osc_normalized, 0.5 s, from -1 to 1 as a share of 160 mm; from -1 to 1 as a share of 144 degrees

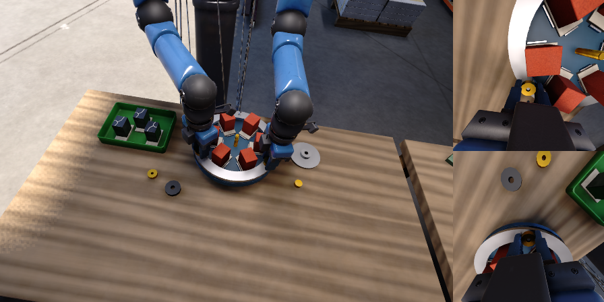R 457 -51 95, 0 0 -100, -80 -59 0, 28. L 495 150 94, 0 0 -100, -100 -7 0, 29. Base. Camera 838 -38 673, -54 9 -83, 5 100 8

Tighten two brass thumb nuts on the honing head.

[-0.003, 0.000, -0.002, 0.001, 0.000, -0.387, 0.63, 0.001, -0.001, -0.004, 0.001, -0.002, -0.388, 0.63, 0.001, 0.000, 0.000]
